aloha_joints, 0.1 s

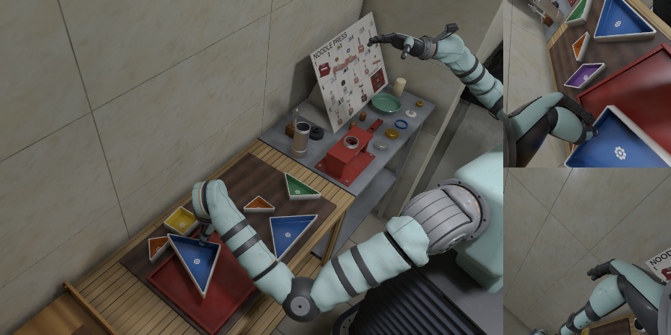R joints 50 47 -15 117 -103 42 -111, 492 -51 432, -20 98 6, 98 20 0, 81, tips 13 -10 103, 18 89 104, 3 90 105. L joints 16 52 23 91 94 -121 -18, 423 560 99, -13 45 -88, -66 62 42, 0, tips 13 -31 104, 19 -43 105, 3 -44 105. Torso joints 217. Base. Camera -125 819 1015, 55 -40 -73, -55 -83 4
[0.279, 0.915, 0.403, 1.585, 1.635, -2.109, -0.314, 0.00, 0.013, -0.031, 0.104, 0.019, -0.043, 0.105, 0.003, -0.044, 0.105, 0.877, 0.814, -0.260, 2.036, -1.802, 0.727, -1.929, 1.00, 0.013, -0.010, 0.103, 0.018, 0.089, 0.104, 0.003, 0.090, 0.105, 0.217, 0.000, 0.000, 0.000]

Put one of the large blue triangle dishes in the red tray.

[0.239, 0.926, 0.471, 1.547, 1.596, -2.092, -0.265, 0.00, 0.014, -0.046, 0.099, 0.017, -0.034, 0.101, 0.003, -0.041, 0.103, 0.878, 0.814, -0.259, 2.036, -1.803, 0.728, -1.928, 1.00, 0.013, -0.010, 0.103, 0.018, 0.089, 0.104, 0.003, 0.090, 0.105, 0.216, 0.000, 0.000, 0.000]
